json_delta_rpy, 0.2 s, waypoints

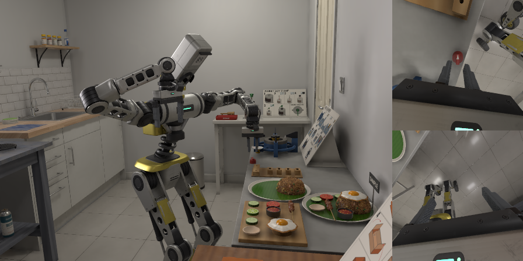R 300 -290 325, 0 0 -100, 0 -100 0, 110. L 270 339 75, 1 0 -100, -86 -52 -1, 28. Base. Camera 1213 -1162 534, -65 73 -19, 75 66 -4

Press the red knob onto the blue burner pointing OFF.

{"left": {"position": {"x": 0.1, "y": -0.5, "z": -12.7}, "rotation": {"roll": -0.1, "pitch": 0.3, "yaw": 9.3}}}
